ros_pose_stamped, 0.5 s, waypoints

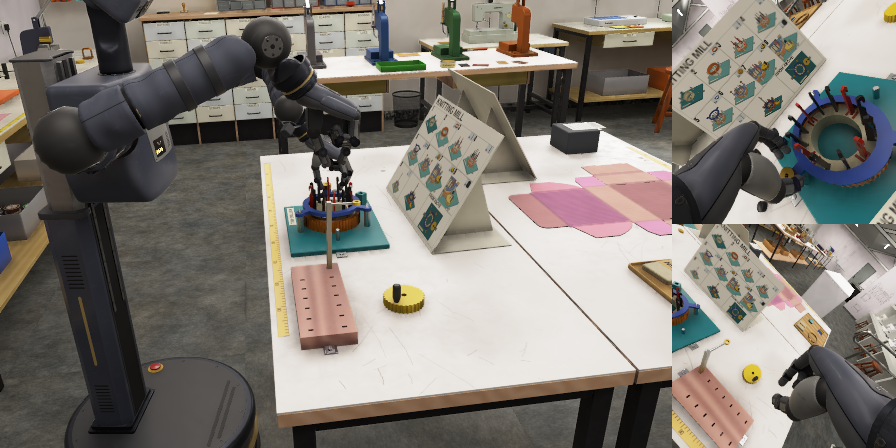R 545 -375 318, 0 0 -100, 91 42 0, 4, tips 15 33 125, 16 61 125, 6 43 74, -10 40 66, -21 39 59. L 507 140 78, 0 0 -100, -99 11 0, 35, tips 23 -21 125, 23 -72 125, 7 -71 125, -10 -41 66, -22 -39 60. Base. Camera 598 -1322 629, -5 91 -41, 100 4 -3
right_pose: {position: {x: 0.5454, y: -0.3750, z: 0.3184}, orientation: {x: 0.537, y: 0.843, z: -0.001, w: 0.001}}
right_gripper: {position: 0.0041}
right_thumb: {thumb_x: 0.0150, thumb_y: 0.0329, thumb_z: 0.1247}
right_index: {index_x: 0.0157, index_y: 0.0608, index_z: 0.1255}
right_middle: {middle_x: 0.0064, middle_y: 0.0433, middle_z: 0.0740}
right_ring: {ring_x: -0.0101, ring_y: 0.0402, ring_z: 0.0658}
right_little: {little_x: -0.0212, little_y: 0.0395, little_z: 0.0593}
left_pose: {position: {x: 0.5067, y: 0.1401, z: 0.0783}, orientation: {x: -0.666, y: 0.746, z: 0.000, w: 0.000}}
left_gripper: {position: 0.0350}
left_thumb: {thumb_x: 0.0228, thumb_y: -0.0212, thumb_z: 0.1251}
left_index: {index_x: 0.0234, index_y: -0.0716, index_z: 0.1251}
left_middle: {middle_x: 0.0067, middle_y: -0.0710, middle_z: 0.1249}
left_ring: {ring_x: -0.0097, ring_y: -0.0406, ring_z: 0.0661}
left_little: {little_x: -0.0217, little_y: -0.0395, little_z: 0.0596}
base: {forward: 0.0000, left: 0.0000, turn_left: 0.000}

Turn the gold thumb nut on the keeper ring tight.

right_pose: {position: {x: 0.5458, y: -0.3742, z: 0.3184}, orientation: {x: 0.537, y: 0.843, z: -0.001, w: 0.001}}
right_gripper: {position: 0.0043}
right_thumb: {thumb_x: 0.0150, thumb_y: 0.0323, thumb_z: 0.1248}
right_index: {index_x: 0.0150, index_y: 0.0612, index_z: 0.1255}
right_middle: {middle_x: 0.0064, middle_y: 0.0432, middle_z: 0.0740}
right_ring: {ring_x: -0.0102, ring_y: 0.0408, ring_z: 0.0650}
right_little: {little_x: -0.0215, little_y: 0.0396, little_z: 0.0587}
left_pose: {position: {x: 0.5281, y: 0.1569, z: 0.0772}, orientation: {x: -0.667, y: 0.745, z: 0.001, w: 0.001}}
left_gripper: {position: 0.0356}
left_thumb: {thumb_x: 0.0111, thumb_y: -0.0215, thumb_z: 0.1240}
left_index: {index_x: 0.0233, index_y: -0.0716, index_z: 0.1250}
left_middle: {middle_x: 0.0066, middle_y: -0.0708, middle_z: 0.1248}
left_ring: {ring_x: -0.0097, ring_y: -0.0406, ring_z: 0.0662}
left_little: {little_x: -0.0213, little_y: -0.0394, little_z: 0.0589}
base: {forward: -0.0001, left: 0.0000, turn_left: 0.001}
